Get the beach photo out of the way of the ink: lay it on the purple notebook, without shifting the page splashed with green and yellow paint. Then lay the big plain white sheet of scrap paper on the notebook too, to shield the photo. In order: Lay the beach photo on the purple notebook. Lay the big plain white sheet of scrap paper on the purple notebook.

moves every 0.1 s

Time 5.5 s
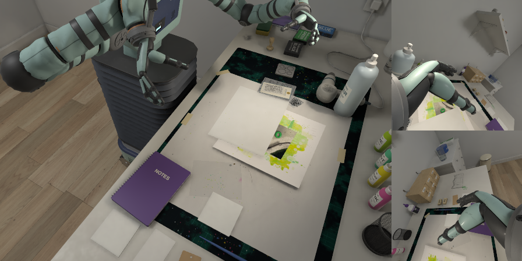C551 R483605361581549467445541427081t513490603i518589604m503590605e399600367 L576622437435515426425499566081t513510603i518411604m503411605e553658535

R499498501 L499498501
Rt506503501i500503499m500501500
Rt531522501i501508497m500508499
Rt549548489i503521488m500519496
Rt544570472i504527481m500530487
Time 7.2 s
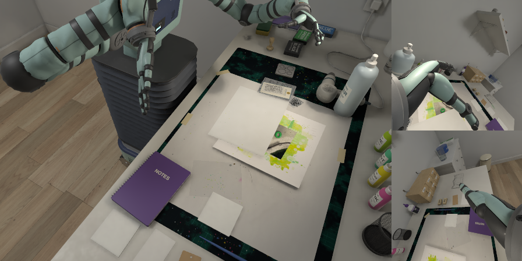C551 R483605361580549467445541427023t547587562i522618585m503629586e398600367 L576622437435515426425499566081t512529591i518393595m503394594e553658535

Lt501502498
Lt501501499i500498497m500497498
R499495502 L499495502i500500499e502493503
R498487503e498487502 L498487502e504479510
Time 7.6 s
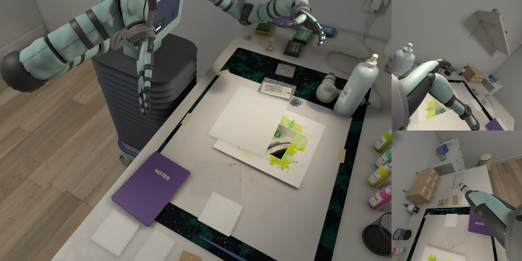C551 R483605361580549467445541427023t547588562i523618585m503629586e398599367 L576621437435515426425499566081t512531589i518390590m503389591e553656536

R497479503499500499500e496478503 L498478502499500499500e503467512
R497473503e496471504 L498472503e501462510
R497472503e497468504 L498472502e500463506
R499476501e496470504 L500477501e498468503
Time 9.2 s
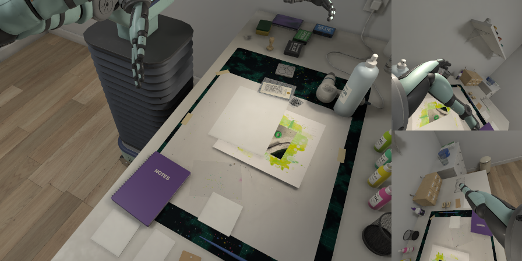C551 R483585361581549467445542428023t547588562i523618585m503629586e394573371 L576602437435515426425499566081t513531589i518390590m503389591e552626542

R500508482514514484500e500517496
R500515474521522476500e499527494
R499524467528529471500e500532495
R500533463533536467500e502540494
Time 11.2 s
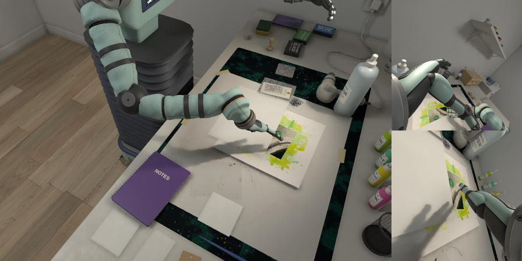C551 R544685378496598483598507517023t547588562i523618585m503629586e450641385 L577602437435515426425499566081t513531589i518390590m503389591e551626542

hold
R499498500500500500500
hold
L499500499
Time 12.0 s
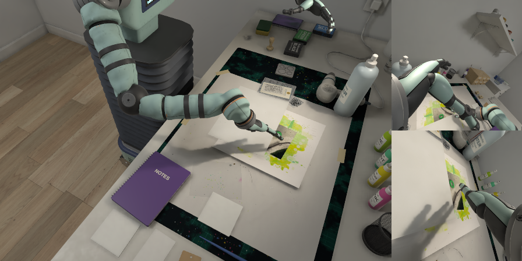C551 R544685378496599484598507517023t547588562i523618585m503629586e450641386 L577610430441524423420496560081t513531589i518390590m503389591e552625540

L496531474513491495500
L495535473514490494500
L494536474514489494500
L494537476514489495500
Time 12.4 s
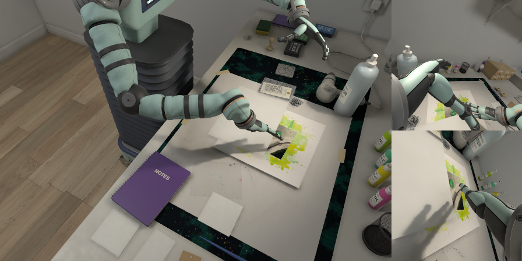C551 R544685378496599484598507517023t547588562i523618585m503629586e450641386 L575627418455544422412491546081t513531589i518390590m503389591e552624533

L492537479514489494500
L490537483515489494500
L490537486515489494500
L488537489515489494500
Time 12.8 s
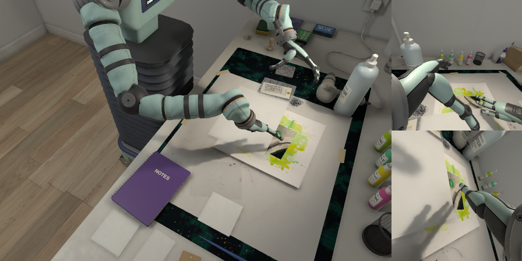C551 R544685378496599484598507517023t547588562i523618585m503629586e450641386 L572645410472564429405491529081t513531589i518390590m503389591e548628522

L486538492515490495500
L485538494514490495500
L483537496514489494500
L482537499514489494500
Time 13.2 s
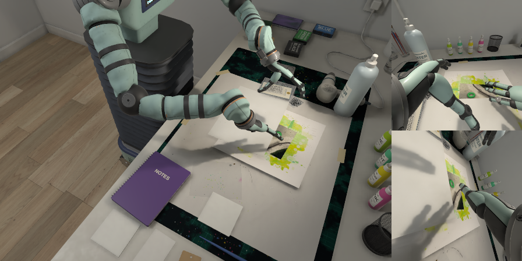C551 R544685378496599484598507517023t547588562i523618585m503629586e450641386 L565664408489580441401495511081t513531589i518390590m503389591e539634512

L481536502514490495500
L480534504514491495500
L482529505512492495500
L484524505509493497500e484504486
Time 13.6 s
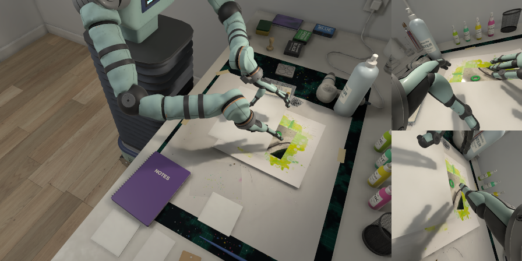C551 R544685378496599484598507517023t547588562i523618585m503629586e450641386 L558679409502590457400501498081t513531589i518390590m503389591e529639503

L488518505506495498500
L492510504504497498500
L495504503
L499500502501499500500
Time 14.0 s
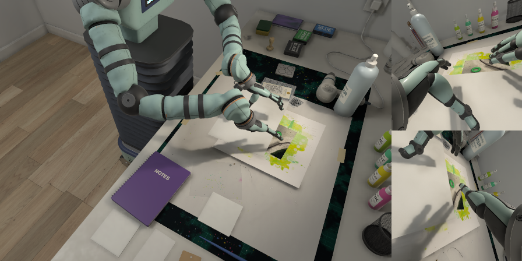C551 R544685378496599484598507517023t547588562i523618585m503629586e450641386 L555684411506592462400503493081t513531589i518390590m503389591e525640501

hold
hold
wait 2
L499497502
L499496502
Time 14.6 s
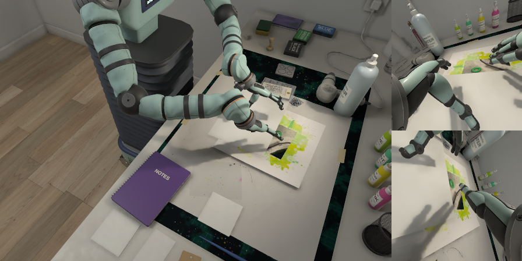C551 R544685378496599484598507517023t547588562i523618585m503629586e450641386 L555683411506593463400503493081t513531589i518390590m503389591e525640501

hold
hold
hold
R500503502 L500503502
R501508503 L500508503
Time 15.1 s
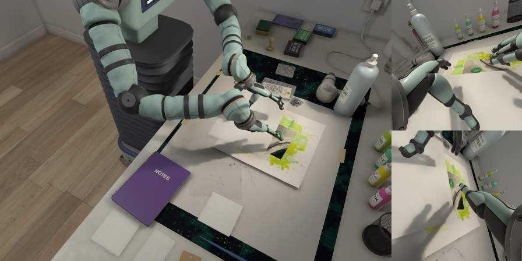C551 R544686378496599484598506517023t547588562i523618585m503629586e450641386 L555684411506593463400503493081t513531589i518390590m503389591e525640501

R501513503 L500512503
R501515502 L501514502
R500515502 L501516502500501500500
R500513502 L500517502
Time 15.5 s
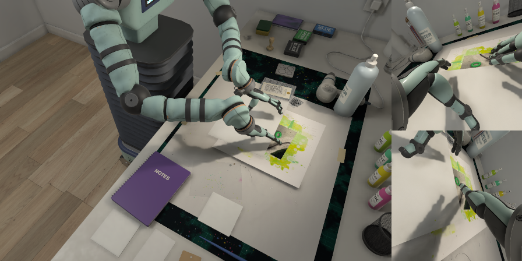C551 R544693379496599484598507517023t547588562i523618585m503629586e451643388 L556691411505593463400503494081t513531589i518390590m503389591e524641501

R500509501 L500515502
R499505501 L500511502
R499501502 L499508502
R499500502i500503496 L499506502
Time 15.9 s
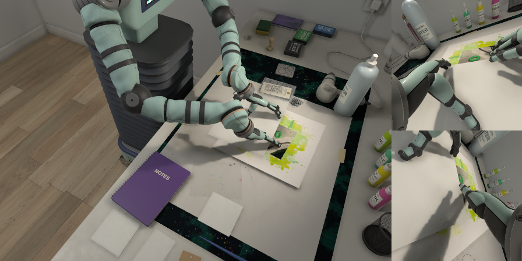C551 R544696379497599484598506517023t547588562i522618584m503629586e451644389 L556696412506593463400504494081t513532589i518390590m504389590e523641500

L500506501
Ri501503495 Lm498501502
R501499500500499500500i501503495
Ri501502496 Lt497499501m497502503
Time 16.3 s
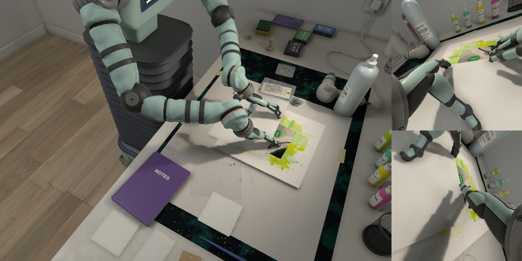C551 R544697379497599484598506517024t547588562i522619583m503629586e452644389 L555696412505593462400503494081t515532588i518390590m505388589e523641500

Ri500501498 Lt497499501
Ri500500499 Lt496499501
Ri500501498 Lm497503503
Ri500500499
R501498500 Lt496499501m496503503
Ri500501498
Lt496498501m496504503
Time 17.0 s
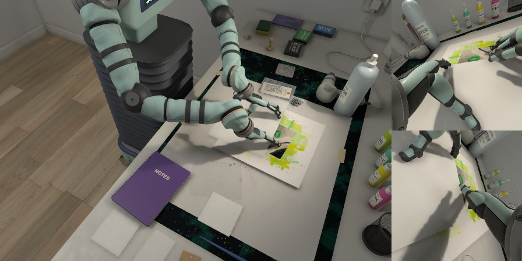C551 R544696379497599484598506518023t547588562i522618585m503629586e452644389 L555696412506593463400504494081t514532588i518390590m504388590e523641499

Ri500502496 Lt496498501
Ri501502496 Lt495498502m496504504
Ri501503495
Ri500501498
Lm497505504
Ri500500499
hold
Ri500504495 Lm497506504
Ri500504494
Ri501505493 Lt495498502
R500499499i500503496
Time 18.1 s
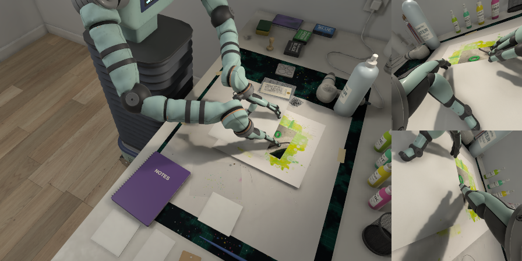C551 R544696379497599484598506518024t547588562i522620583m503629586e452644389 L555696411506593463400504494081t513532588i518390590m504388590e522641499

R498500496i500500499 L500507502m497507504
R495500491 L500508502
R492500485
R490500480 L500508501
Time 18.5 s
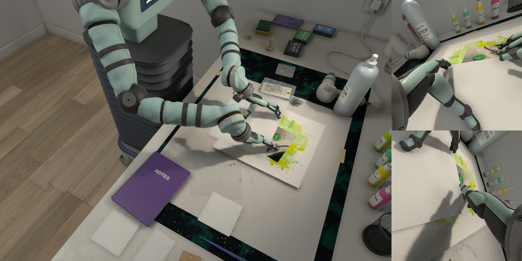C551 R541697374497599484598506518024t547588562i522619584m503629586e450643388 L555696412506593463400504494081t514532588i518390590m504388590e522641499

R486499474
R482499472i500501498 Lt494498502m496508505
R475500477i500502497
R468500486i500502496
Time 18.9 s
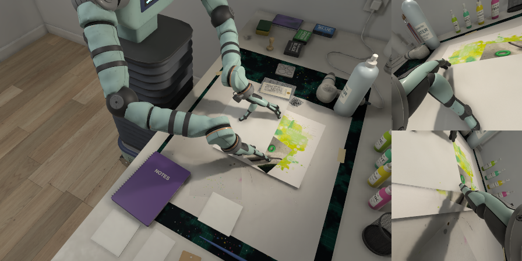C551 R532697363497599483598506518024t547588562i522618584m503629586e443642383 L555696411506593463400504494081t513532589i518390590m503388590e522641499

R464500502i501502496
R463500515i501502495 Lm497509505
R463500520i501502494 Lt494497502
R463500521i500502496
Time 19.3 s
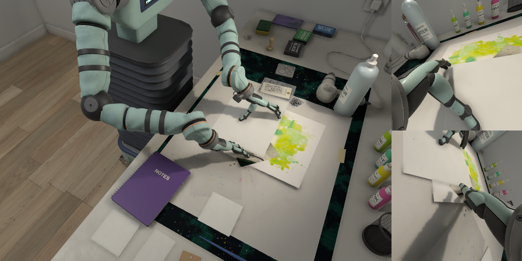C551 R515697369497599483598506518024t547588562i523620580m503629585e425643382 L555696411506593463400504494081t513532588i518390590m503388590e523641499

R463500522i500501500
R463500522i500501500 Lt494497503m497510506
R463499521i500499502m501500500e462500508
R463499521 Le501498498
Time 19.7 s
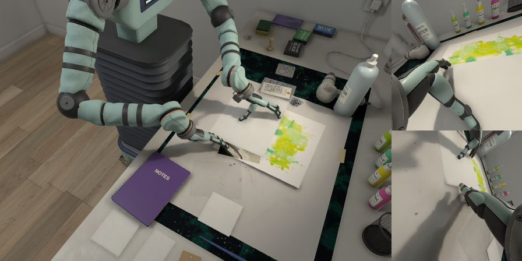C551 R498697379497599483598506518025t547588562i523621580m503629585e407643384 L555696411506593463400504494081t513532589i518390590m503388590e523641499

R463500521
R463500521 L501506502
R463500520 L501498502m496511506
R463500520 L501487503t493497503m496511506
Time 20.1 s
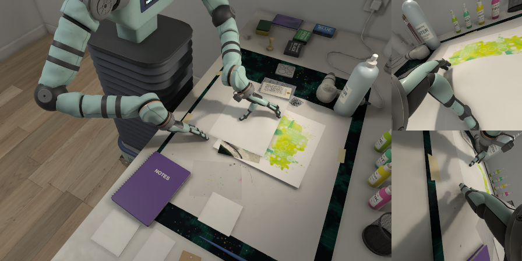C551 R481697388497599484598506517025t547588562i523621581m504629585e390640390 L556695412505593463400503494081t510530590i518390590m502393593e524641499

R462499520 L501473508
R460499520 L501463515t502501499m501499499
R459499519e465485520 L503464527500500500500t505502498m503493496e513506526
R460500517 L506471537t505502497m503492495e513509534
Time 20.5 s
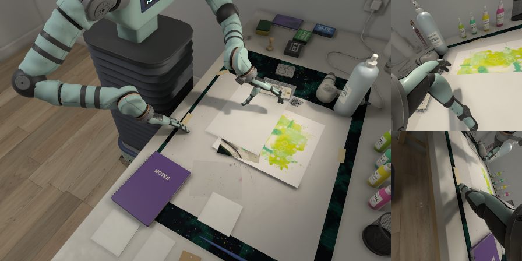C551 R466697395497599484598506518025t547588562i523621581m504629585e374634398 L557682418505593463400503494081t509530591i518390590m501396594e528643508

R463501516 L508480543e510511539
R466502514 L509487546t502501499m501497498e508510542
R471502512 L509490548e506508543
R476500511m500499502 L508490548e505506543
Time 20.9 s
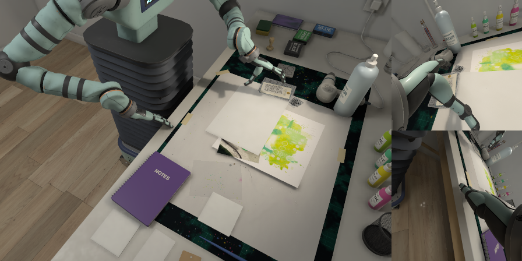C551 R449698402497599484598506518025t547588562i523621581m504629585e362625406 L561675440505593463400503494081t513531589i518390590m503390591e532648527

R482499509 L508490548e504503543
R487498506500500500500 L508490548e503501543
R493493503502501496500m500499500 L508490548e502497544
R497487500504502491500 L509490548e501494545
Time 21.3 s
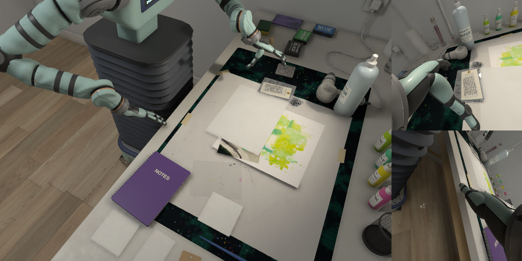C551 R445696404500599485599503517025t547588562i523621581m504629586e357620409 L564672458505593463400503494081t513531589i518390590m503390591e534648547

R498483500506503487500 L509490548e500491545
R497482500507503485500 L508490548e498487545
R497484500507502485500m500499500 L508489547e497483545
R498488500506502487500 L507490545e496481543
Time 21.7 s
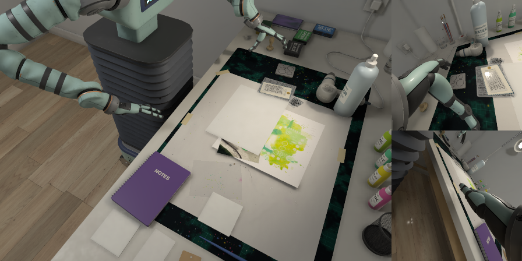C551 R444689404523597495597478512023t547588562i523621581m504625590e355607404 L569667482505593463400503494081t513531589i518390590m503390591e533642567

R499494500m500503496 L506492536e496483534
L504494525e497487523
R499499500500500499500 L502497513
hold
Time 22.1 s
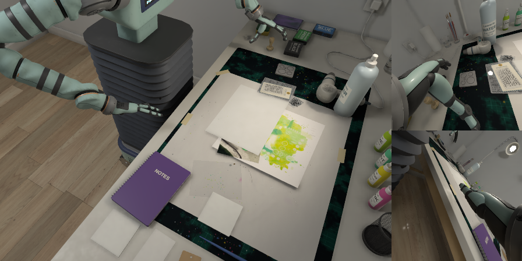C551 R444688404527596497596474510023t547588562i523621581m504626589e356604402 L570665491505593463400503494081t513531589i518390590m503390591e532637579

hold
Rm500499500
Rm500503496
Rm500503496
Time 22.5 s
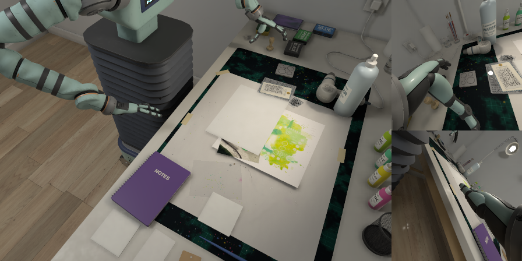C551 R444688404527596497596474510023t547588562i523621581m504625590e356604402 L570665491505593463400503494081t513531589i518390590m503390591e532637579

R499498502
L500499500
hold
R500499500
hold
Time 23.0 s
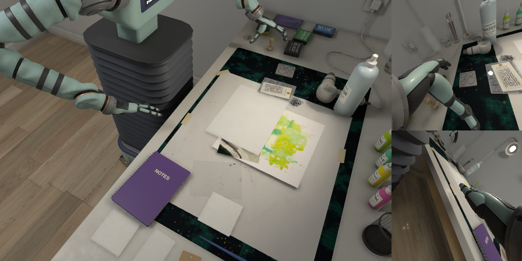C551 R444688404527596497596474510023t547588562i523621581m504626589e356604402 L571666491505593463400503494081t513531589i518390590m503390591e532637579

R501498500 L499500499
R507497497499500501500 L498501492
R515495493499500503500 L496502483
R522493489499500504500 L494504475
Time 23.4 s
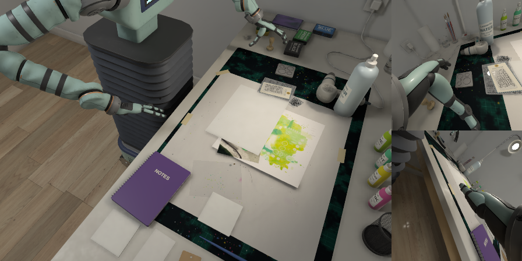C551 R449687402524597496597477511023t547588562i523621581m504626589e357606402 L569667485505593463400503494081t513531589i518390590m503390591e532639574

R528493486498499504500 L493506469
R534493484498499504500 L492507462e504515462
R538492482498499505500 L491508457e503513457
R541494480497499505500 L490509454e501512454
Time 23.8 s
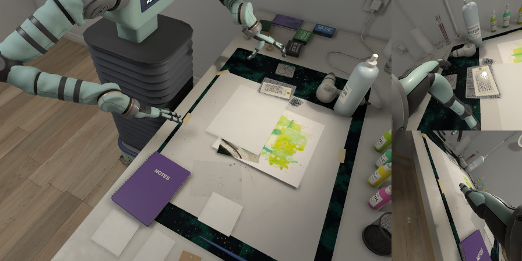C551 R465684394516598493598485513023t547588562i523621581m504626589e365617395 L566671467505593463400503494081t513531589i518390590m503390591e533646558

R543496479497499505500 L490509453e499510453
R544498479497499506500 L490509453e498507453
R544499479497499506500 L489508452499499500500e497502453
R545499480497499505500 L489508453e496499454
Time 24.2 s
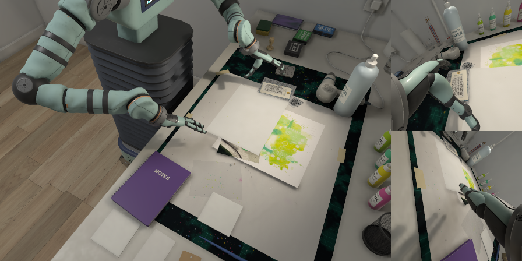C551 R484685383507599489599495515023t547588562i523621581m504626589e384626383 L561676445505593463400503493081t513531589i518390590m503390591e532649536

R544499480497499505500 L490509453e495496455
R543500480497499505500 L490509453e495493455
R541503482497499505500 L490509454e493490455
R533511486497499505500 L490512455e491487456
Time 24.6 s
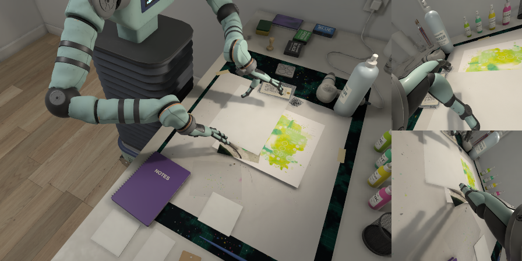C551 R503687374498599485599504517023t547588562i523621581m504626589e406632376 L556681424505593464400503493081t513531589i518390590m503390591e529646516

R523517490497499503500 L491515459e490485459
R512519495498500501500 L493522471
R504519499 L496527483
R501514501 L498526493
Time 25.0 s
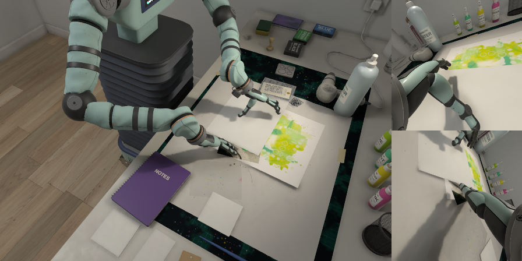C551 R508696371496599484598506517024t547588562i523621581m503627588e415637377 L554692411506593463400503493081t513531589i518390590m503390591e524642501

R500508502 L500522499
R499505501m501500500 L501516501e499496494
Rm502499500 L501510501e502495495
Rm502500499 L500509501
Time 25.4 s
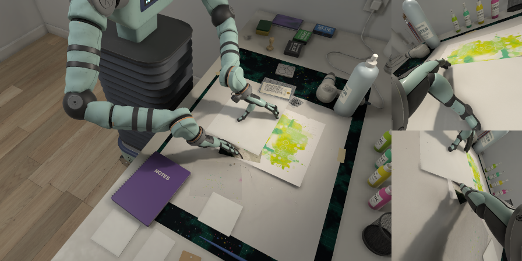C551 R508697372498599483598505517025t547588562i523621581m502630585e415638378 L554696411505593463400503493081t515532588i518390590m505389589e523640499

Rm503500499 Lt498499501m498500502
Rm503500499 Lt497499501
R500502500m504499498 Lm497501503
R499502501 Lt496499501
R496501501 Lm496503503
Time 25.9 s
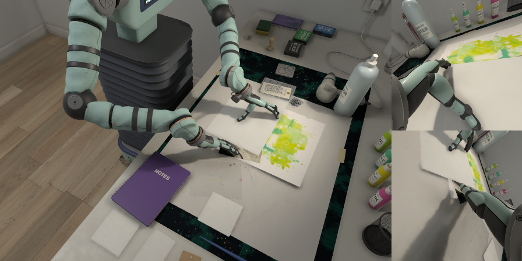C551 R507698372498599483599505516026t547588562i523621581m502631583e415638378 L554696411505593463400503493081t515532588i518390590m505387589e523640498

R491500501i500499501m503498501 Lm496503503
R485500502m502501499 Lt496499502m496503504
R479500503i500498503m502498503 Lm496504504
R474500505m501497504
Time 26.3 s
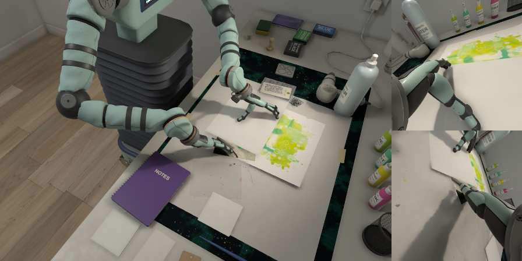C551 R501698373497599483598506517026t547588562i522622579m505631581e410637378 L554696411505593463400503493081t514532589i518390590m504388590e523640498

R470500508i501497504m500496505 Lt495498501m496505504
R467500511m500499503
R467500512m500498504
R466501514i502497504m500497505e470492508 Lm496506505
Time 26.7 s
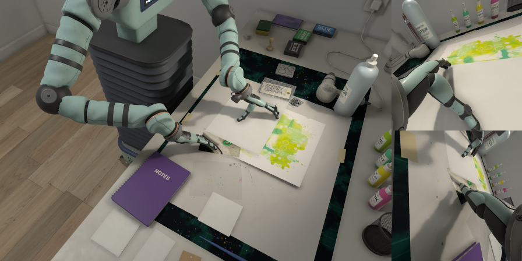C551 R488698377497599483598505517026t547588562i522621580m505631583e397633380 L554696411506593463400503493081t514532588i518390590m504388590e523640498

R466500515e470492510 Lt495498502
R466500514i502496504m499496505 Lm496506505
R467501514m499495506 L500507501m495507505
R467501514 L500498501
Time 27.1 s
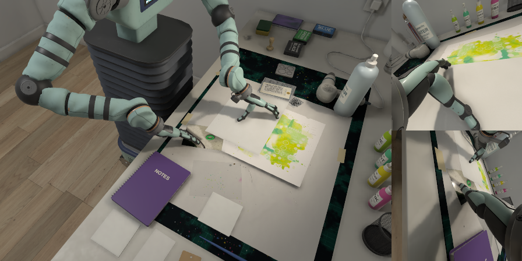C551 R473698383498599483599505516025t547588562i521620582m505630584e383628385 L554696411506593463400503493081t513531588i518390590m504388590e523640498

R466501514i503497502m499495506 L501487502t495498502
R465501515m499495506 L502471506m497507503
R465501516m499494506 L502460513t502501500m502500499
R465501516 L503462524t504501499m504496497e514505524
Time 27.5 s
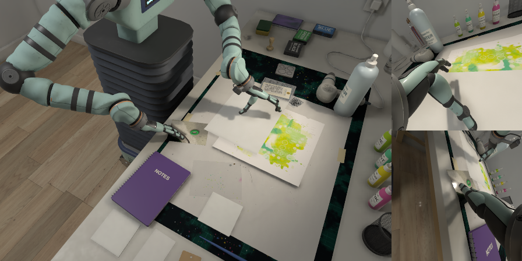C551 R459698389498599484599504516025t547588562i522620581m504630585e371622391 L555685413505593463400503493081t509530590i518390590m500395594e526641503

R467501515i503497503m499494506 L505468535m504495497e515507532
R472502512i502498502 L508478542t502501499e512511538
R478503510i502499502 L509486547e509512542
R482503508i501500501m503494507 L509490549m500499499e507510544
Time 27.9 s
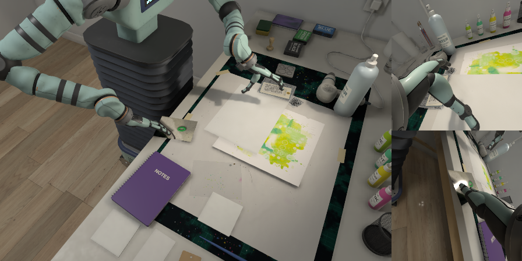C551 R448698394498599484599504516024t547588562i524619582m501630584e363616397 L558675431505593462400503493081t513531589i518390590m504390592e532646520

R486500506500500502500i500499502 L509491549e505507545
R491494503502500498500m504494506 L509491549e504504545
R496487501504501493500 L509491549e504501545
R498481500506502489500i498501499m502499501 L510491550e503497546
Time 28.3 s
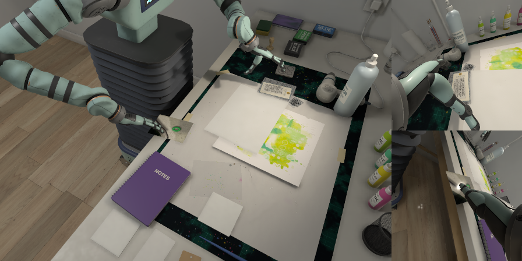C551 R444697396502599486599500516021t547588562i524619584m504624590e360610398 L561672449506592462400503493081t512531589i518390590m504389591e534648540

R498479500507503486500i498502498m500504496 L509491550e502494547
R497482501507503485500m499505495 L509491550e500491547
R497486501505502487500 L508492547e499488545
R499492501503501493500 L506493538
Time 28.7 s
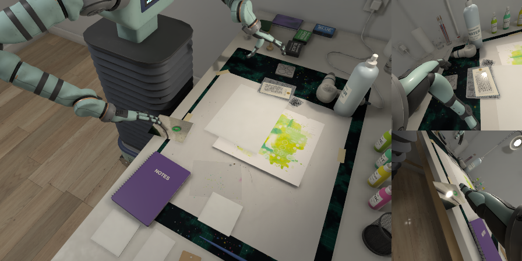C551 R444688396524597496597476510024t547588562i522620582m504628587e360599395 L566668473506593462400503493081t513531589i518390590m504389591e534644561

L504495526
L503497513
L501498504
hold
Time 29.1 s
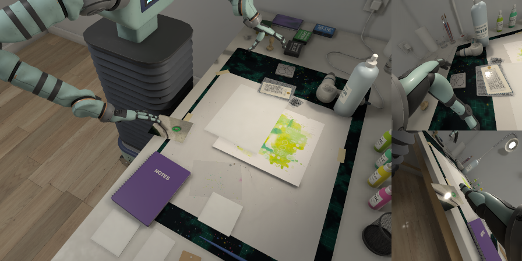C551 R444688396526597497596475510024t547588562i522620582m504628586e360599394 L568667480505593463400503493081t513531589i518390590m504389591e534641568

hold
R499498501t500500501
Rt510492505i498496505m499492507
Rt519470519i495486513m499458520
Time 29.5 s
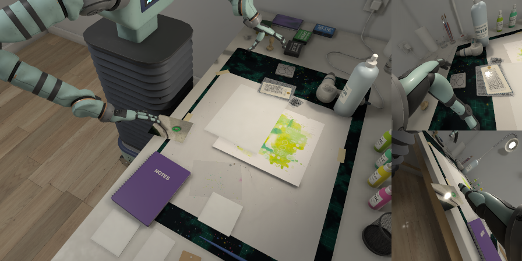C551 R444688396526597497596475510025t551584564i521619584m504624590e360599394 L567667480505593463400503493081t513531589i518390590m504389591e534641567

Rt510444534i492475519m500421504
Rt481425539i493474517m502419472
Rt454427526i495481510m502448461
Rt456453512
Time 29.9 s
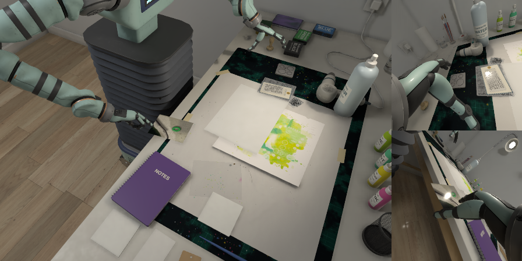C551 R444688396526597497596475510045t535508606i513592603m505538571e360599394 L567667479505593463400503493081t513531589i518390590m504389591e534641567

Rt473472500i499496502
Rm500499495
Rt493494498m500500496
hold
